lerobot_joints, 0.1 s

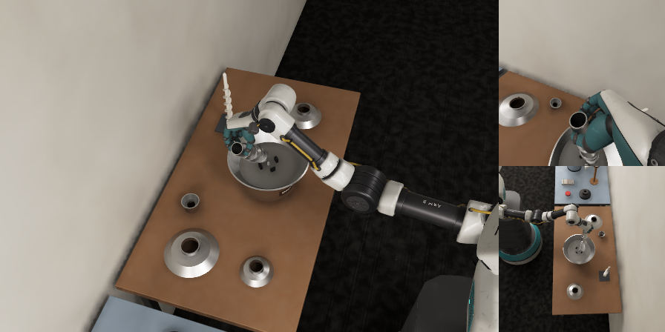R joints 89 11 49 9 -90 9, 748 -321 287, 4 18 -98, 98 -21 0, 31, tips 15 23 124, 21 68 125, 4 69 126, -12 62 122, -28 65 109. Torso joints 196. Base. Camera 417 533 1397, 20 -57 -79, -96 -28 -4
{"j1.pos": 89.1, "j2.pos": 10.7, "j3.pos": 49.4, "j4.pos": 9.0, "j5.pos": -90.1, "j6.pos": 9.1, "grip.pos": 32, "thumb_x.pos": 15.4, "thumb_y.pos": 22.5, "thumb_z.pos": 124.4, "index_x.pos": 20.8, "index_y.pos": 67.8, "index_z.pos": 125.0, "middle_x.pos": 3.8, "middle_y.pos": 68.6, "middle_z.pos": 125.5, "ring_x.pos": -12.1, "ring_y.pos": 62.3, "ring_z.pos": 121.5, "little_x.pos": -28.0, "little_y.pos": 64.9, "little_z.pos": 109.5, "t1.pos": 196.4, "forward.pos": 0.0, "left.pos": 0.0, "turn_left.pos": 0.0}

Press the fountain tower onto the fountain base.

{"j1.pos": 90.8, "j2.pos": 14.9, "j3.pos": 48.6, "j4.pos": 16.8, "j5.pos": -90.1, "j6.pos": 11.2, "grip.pos": 16, "thumb_x.pos": 16.7, "thumb_y.pos": 52.4, "thumb_z.pos": 115.3, "index_x.pos": 20.3, "index_y.pos": 52.9, "index_z.pos": 120.4, "middle_x.pos": 4.3, "middle_y.pos": 58.0, "middle_z.pos": 121.6, "ring_x.pos": -11.7, "ring_y.pos": 58.6, "ring_z.pos": 120.2, "little_x.pos": -27.9, "little_y.pos": 64.8, "little_z.pos": 109.4, "t1.pos": 196.5, "forward.pos": 0.1, "left.pos": -0.1, "turn_left.pos": 0.0}
